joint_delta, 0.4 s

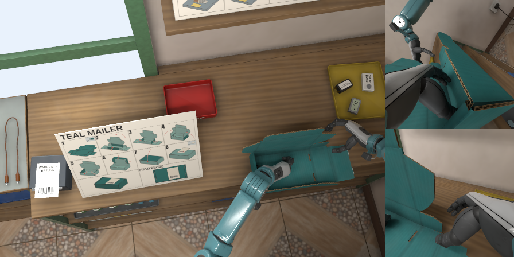R joints 48 28 -24 87 53 -64 32, 636 -169 853, 0 57 -82, 100 0 0, 62, tips 15 9 124, 21 86 125, 4 85 125. L joints 50 19 -41 94 49 -65 -52, 587 47 818, 48 0 -88, -8 100 -4, 77, tips 14 -1 124, 21 -93 125, 4 -93 125. Torso joints 229. Base. Camera 321 363 2196, 30 -4 -95, -16 -99 0

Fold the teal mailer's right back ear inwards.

R503498499495501500498501t500500500i500500500m500500500 L493499497483501516487500t504499500i502499500m500500500 B500500500
